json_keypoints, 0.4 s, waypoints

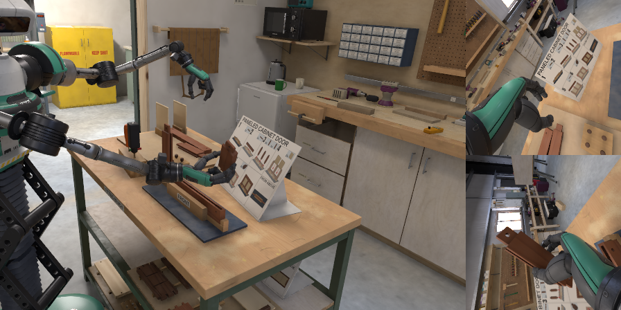R 730 32 254, 67 61 43, 74 -44 -51, 43, tips 20 24 125, 26 82 126, 3 81 125, -10 40 66, -21 39 60. L 544 498 337, -1 0 -100, -100 0 1, 40, tips 15 -19 124, 23 -75 125, 6 -74 125, -10 -40 66, -22 -39 60. Base. Camera 874 -1052 700, -10 93 -37, 99 13 6
{"right": {"points": [650.3, -41.5, 202.0, 707.1, 45.6, 269.6, 753.3, 17.8, 237.4], "thumb": [19.8, 23.7, 124.9], "index": [26.2, 81.9, 126.1], "middle": [3.5, 81.1, 125.2], "ring": [-10.0, 40.3, 66.3], "little": [-21.4, 39.0, 59.9]}, "left": {"points": [545.2, 497.6, 456.9, 514.1, 497.8, 337.2, 574.0, 498.0, 336.6], "thumb": [15.5, -19.4, 124.1], "index": [23.4, -74.5, 125.1], "middle": [6.2, -74.2, 125.0], "ring": [-9.7, -40.4, 66.4], "little": [-21.5, -38.9, 59.7]}, "base": [0.0, 0.0, 0.000]}

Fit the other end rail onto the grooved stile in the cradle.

{"right": {"points": [629.8, -52.1, 222.1, 693.3, 49.1, 248.9, 728.7, 18.2, 238.2], "thumb": [21.4, 58.8, 111.9], "index": [24.7, 63.0, 123.3], "middle": [3.7, 64.0, 120.1], "ring": [-10.0, 40.4, 65.9], "little": [-21.2, 39.0, 60.2]}, "left": {"points": [544.9, 497.3, 457.0, 513.5, 497.6, 337.4, 573.9, 497.7, 336.7], "thumb": [15.3, -19.3, 124.0], "index": [23.5, -74.7, 125.3], "middle": [6.3, -74.1, 125.0], "ring": [-9.7, -40.4, 65.3], "little": [-20.5, -38.9, 59.7]}}
